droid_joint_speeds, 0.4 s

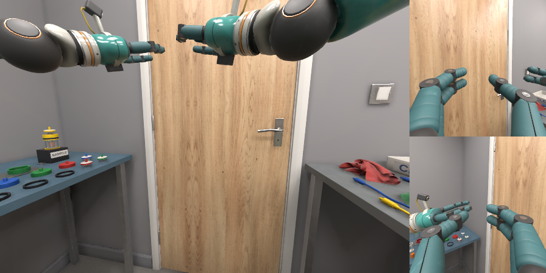R joints 116 45 -101 104 -46 -43 -119, 540 141 418, 50 82 28, 84 -54 7, 32, tips 0 -25 145, 12 24 146, -12 24 147. L joints 113 96 -111 123 -49 -44 -124, 569 264 419, 88 -36 31, -36 -93 -6, 39, tips 0 29 146, 12 -27 146, -12 -28 147. Torso joints 477. Base. Camera 198 22 240, 96 24 -14, 24 -97 0

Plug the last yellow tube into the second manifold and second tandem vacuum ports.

[0.01, 0.00, 0.00, 0.01, 0.01, -0.01, -0.01, 0.75, 0.000, 0.000, 0.000, 0.000, 0.000, 0.000, 0.000, 0.000, 0.000, 0.00, 0.01, 0.00, 0.01, 0.00, 0.00, 0.00, 0.69, 0.000, 0.000, 0.000, 0.000, 0.000, 0.000, 0.000, 0.000, 0.000, 0.000, 0.186, -0.075, -0.168]
